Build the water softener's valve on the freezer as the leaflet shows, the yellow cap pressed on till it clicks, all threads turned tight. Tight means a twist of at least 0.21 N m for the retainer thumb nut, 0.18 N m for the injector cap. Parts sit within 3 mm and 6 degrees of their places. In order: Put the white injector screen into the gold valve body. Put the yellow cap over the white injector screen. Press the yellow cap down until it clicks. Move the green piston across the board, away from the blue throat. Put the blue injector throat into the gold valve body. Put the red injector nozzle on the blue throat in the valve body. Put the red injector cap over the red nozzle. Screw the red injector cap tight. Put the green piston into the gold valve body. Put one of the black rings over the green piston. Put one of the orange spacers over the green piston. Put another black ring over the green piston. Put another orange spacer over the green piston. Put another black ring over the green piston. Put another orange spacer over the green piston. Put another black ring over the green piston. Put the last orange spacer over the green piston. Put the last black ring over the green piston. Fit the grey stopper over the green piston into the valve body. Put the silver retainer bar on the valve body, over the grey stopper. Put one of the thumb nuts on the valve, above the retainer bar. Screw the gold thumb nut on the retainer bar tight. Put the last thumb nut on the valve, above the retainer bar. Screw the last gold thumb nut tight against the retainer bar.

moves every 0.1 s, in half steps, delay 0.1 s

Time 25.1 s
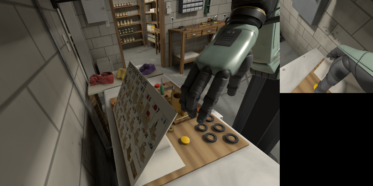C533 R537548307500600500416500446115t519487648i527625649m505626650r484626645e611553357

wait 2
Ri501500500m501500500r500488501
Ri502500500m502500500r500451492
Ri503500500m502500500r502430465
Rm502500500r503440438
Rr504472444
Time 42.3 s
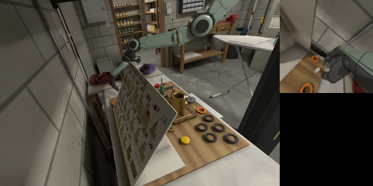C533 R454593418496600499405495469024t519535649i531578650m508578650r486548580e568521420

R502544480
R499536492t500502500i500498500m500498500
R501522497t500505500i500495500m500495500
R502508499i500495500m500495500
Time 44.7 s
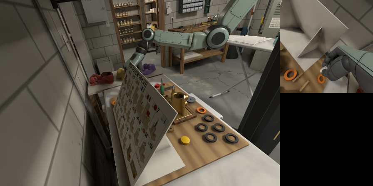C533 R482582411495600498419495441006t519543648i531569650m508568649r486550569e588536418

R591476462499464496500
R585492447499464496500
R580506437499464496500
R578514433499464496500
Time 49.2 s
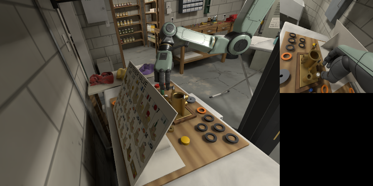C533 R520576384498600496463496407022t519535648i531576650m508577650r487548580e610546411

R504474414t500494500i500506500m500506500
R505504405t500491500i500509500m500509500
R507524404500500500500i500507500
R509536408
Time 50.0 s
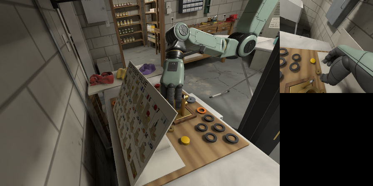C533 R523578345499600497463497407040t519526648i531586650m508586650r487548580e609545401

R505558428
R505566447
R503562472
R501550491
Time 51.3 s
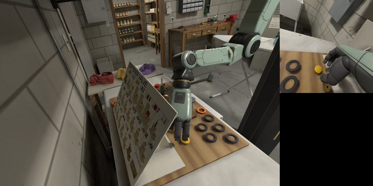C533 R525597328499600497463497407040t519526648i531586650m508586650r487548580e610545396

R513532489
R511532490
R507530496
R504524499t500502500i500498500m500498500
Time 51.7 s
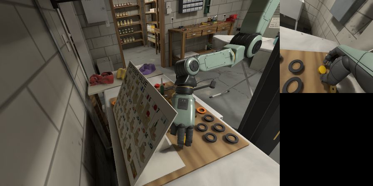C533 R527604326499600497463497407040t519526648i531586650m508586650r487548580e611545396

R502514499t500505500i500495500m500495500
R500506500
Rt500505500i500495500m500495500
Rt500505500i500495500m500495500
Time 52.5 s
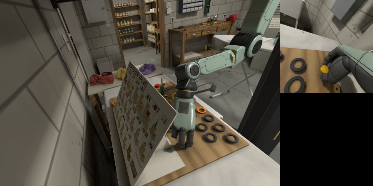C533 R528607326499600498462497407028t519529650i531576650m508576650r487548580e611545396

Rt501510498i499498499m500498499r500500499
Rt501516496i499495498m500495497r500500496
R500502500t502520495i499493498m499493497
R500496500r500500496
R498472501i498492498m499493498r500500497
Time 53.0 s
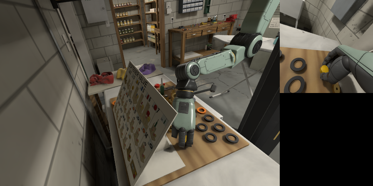C533 R528607326499600498463498407025t519531649i531575650m508575650r487548576e611545396

R498446505t501517496m500492497r500500497
R497424522r500501497
R497412541r500501497
R493418560
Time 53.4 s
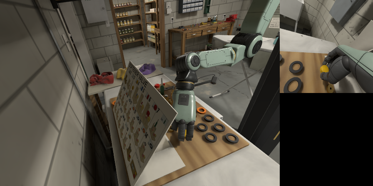C533 R527596328499600497463497407025t519532649i531576650m508576650r487549573e612545397

R490430575r500501497
R488436582
R488438587
R490440586r500501498
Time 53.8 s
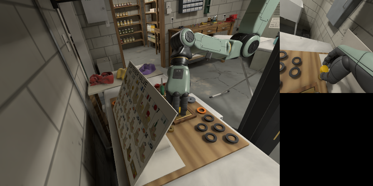C533 R525580343498600497462496407025t519531649i531576650m508576650r486550569e612546401

R488442589
R487446591
R488454593
R488478595
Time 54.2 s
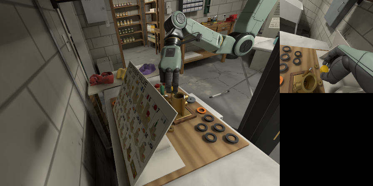C533 R523567363498600496463496407025t519531649i531576650m508576650r486551567e608545405

R488506593
R489538573
R494566549
R496582527
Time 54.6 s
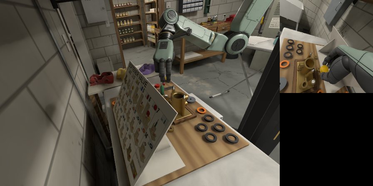C533 R520567382499600496463496407025t519531649i531576650m508576650r486551567e606545411

R498584513
R500572506503500501500
R501554502
R502528499
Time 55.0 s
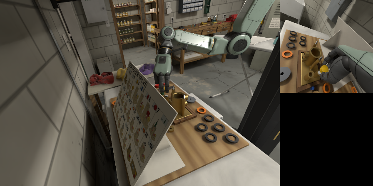C533 R520585386499600497463497407025t519531649i531576650m508576650r486551567e610546411

R502508499
R500500500
hold
Rt500517496r500501500
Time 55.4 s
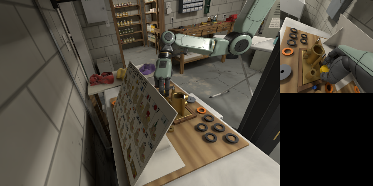C533 R520589386499600498463497407025t519531649i531576650m508576650r486551567e611546411

hold
hold
R497504499
R497510497
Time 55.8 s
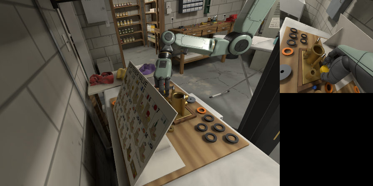C533 R520589386499600498463497407025t518531649i531575650m508576650r486552567e611546411

R497514497
R499518498
R500518500
R500516500
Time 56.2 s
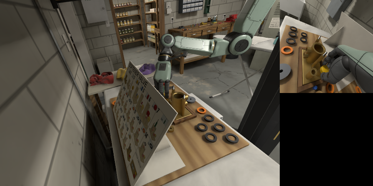C533 R519592385499600498463497407025t518532649i531575650m508576650r486552567e611546411

hold
hold
hold
Rt501513497i499494498m500494498
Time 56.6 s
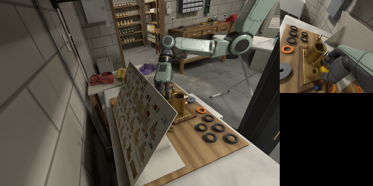C533 R519594385499600498463497407025t518531649i531575650m508575650r486552567e612546411

Rt500504499i500498499m500498499
Rt499500500i500501500m500501500
Rt500499500
Ri500501500m500501500
Ri500501500m500501500
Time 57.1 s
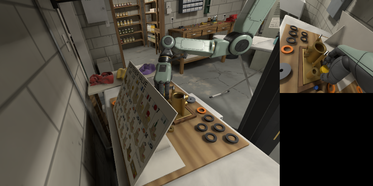C533 R519594385499600498463497407028t518529649i531576650m508576650r486552567e612546411

R500502500t500498500i500503500m500503500
Rt500495499i500510500m500508500r500498503
Rt501495499i500509500r500497507
Rt501498500i500505500r500497508
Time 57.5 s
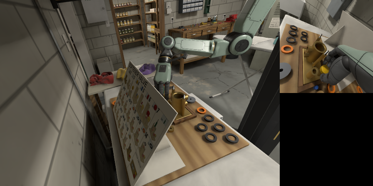C533 R519594385499600498463497407037t518526649i531583650m508582650r486551569e612546411

R500498500t501502500m500502500r500498507
R501490502r500500506
R503482503r500500504
R504478505
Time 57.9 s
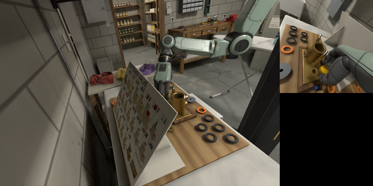C533 R519593386499600498463497407040t519526648i531585650m508585650r487548578e612546411

R501480504
R501490502
hold
R500500500
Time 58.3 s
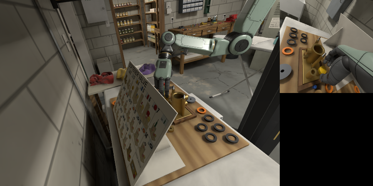C533 R520589386499600498463497407039t520527648i531585650m508585650r487548579e612546411

hold
Ri500498500m500499500
R500500500503500497500t500504500i500495500m500495500
R500502500505500496500t500508500i500491500m500492500
R499508498t500510500i500490500m500490500
R500516500t500510500i500489500m500489500
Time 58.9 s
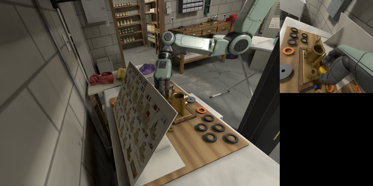C533 R520590386501600500463500407031t520530648i531581650m508581650r487548579e611546411

R500520500t500509500i500494500m500499500
R501522502t500499500m500499499
R503530501t500504498i499497498m500497498r500500499
R503536501r500500498
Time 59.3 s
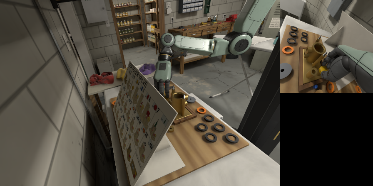C533 R519592386500600499463499407018t520537649i531573651m508576650r487548579e611546411

Ri499497499
R501534504r500500498
hold
hold
R501510504
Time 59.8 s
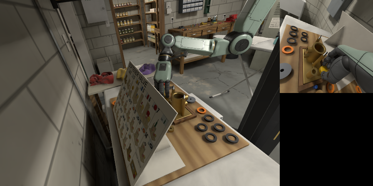C533 R519592386499600499463499407019t519536648i531573649m508575649r487548577e611546411

R501488504
R501470502m500496499
R503458501r500501499
R504470501t500503500
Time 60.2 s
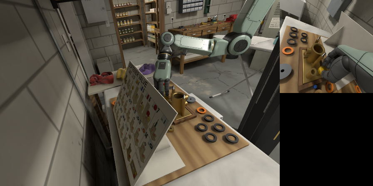C533 R519589386501600500463500407013t520540647i530571649m508573649r487548577e610546411

R503490501t500498502i500504501m500503501r500500503
R498500501m500503501r500499504
hold
hold
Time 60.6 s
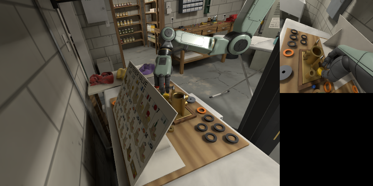C533 R520585386500600500463500407015t520539649i530573650m508574650r487548579e610546411

hold
hold
hold
hold
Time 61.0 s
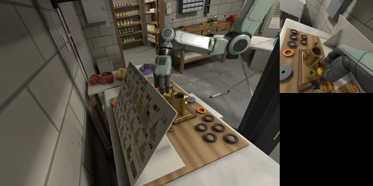C533 R520585386500600500463500407017t520538649i530574650m508575650r487548580e610546411

hold
Rt500498500i501503500m500499500
Rt499488502i499515503m499491493
Rt500470503i496533503m498478472
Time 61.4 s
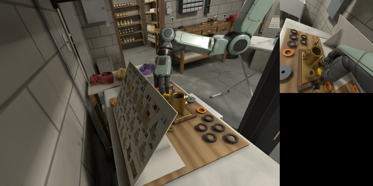C533 R520585386501600500463500407018t520538649i530575650m508575650r487548580e610546411

Rt501461500i492541499m500478451
Rt501462496i493535495m500489453
Rt500476496i493519495m501499473
Rm501500491
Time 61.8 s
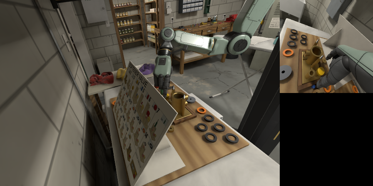C533 R520585386501600500463500407065t520500650i524617651m507550602r487548580e610546411

Rt500496499m501501495
Ri499501500
Rm500501497
hold
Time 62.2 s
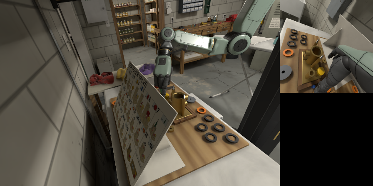C533 R520585386500600500463500407082t520487648i520625648m508552591r487548580e610546411

R501498502500502500500t500506501i500492502
R499494511500508500500t500510501i500489502
R496490520498514501500t500512501i500489501
R497484528499520503500t500511500i500491500
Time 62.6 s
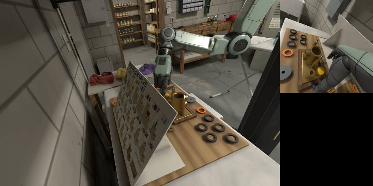C533 R520585387500600500460500408073t520493649i520618650m508552590r487548580e610546411

R497482533499524503500t500511500i500491500
R497482533497526503500t500511500i500490500
R497482533499524503500t500511500i500489500
R495482534499524503500t500511500i500489500
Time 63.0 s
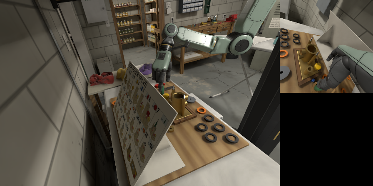C533 R519581394499600498445497417053t520507649i520606650m508552590r487548580e614547412

R495482534498524501500t500510500i500489500
R497482533498526501500t500510500i500489500
R497482533499526503500t500509500i500489500
R497482533499524503500t499509500i500489500
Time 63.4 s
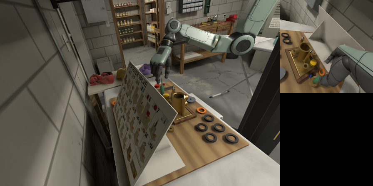C533 R517577402497600497430495429033t520520649i520592650m508552590r487548580e617547413

R497482533499524503500t500509500i501489500
R496486527499520503500t500510500i500494500
R498490518500514500500t500509500i500494500
R499496509500506500500t501509498i502488497m500500499r500500499
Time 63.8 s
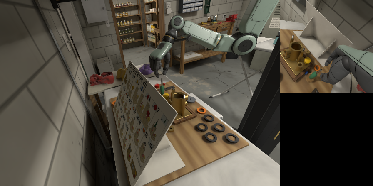C533 R517573409494600496418493443016t519531649i521579650m508552590r487548580e620548413

Rt500499500i500498500m500501500r500501500
R500500500t500501500i500501500r500501500
Rt501509498i501493498m500500499r500500499
Rt500500501i500501500m500499500r500499500
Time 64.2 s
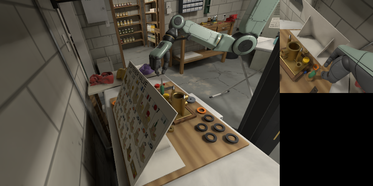C533 R516572410494600496417493445009t520535648i521575650m508553589r487549580e620548414

Rt500499501
Rt499495501m500500501r500500501
hold
R501504497
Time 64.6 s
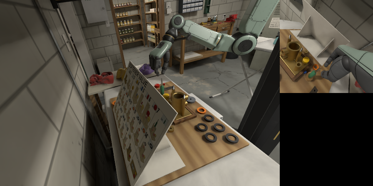C533 R516572410494600496417493445007t520537649i521575650m508552589r487548579e620548414

R502514489
R504524482
R505528484500502500500
R505530490
